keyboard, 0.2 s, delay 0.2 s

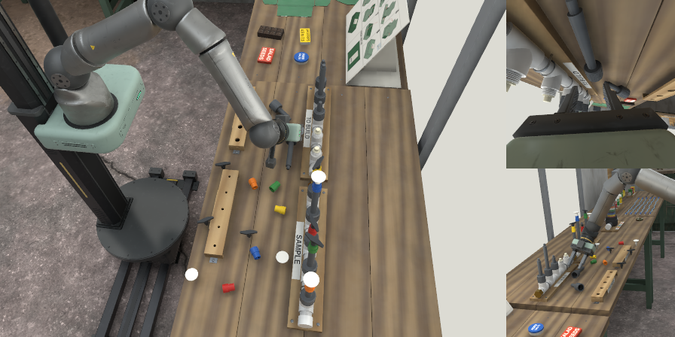R 71 897 779, 37 68 63, -93 20 32, 47. Camera 959, -4 81 58, 100 5 0

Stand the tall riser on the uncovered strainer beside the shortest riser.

> f3 q2 l1
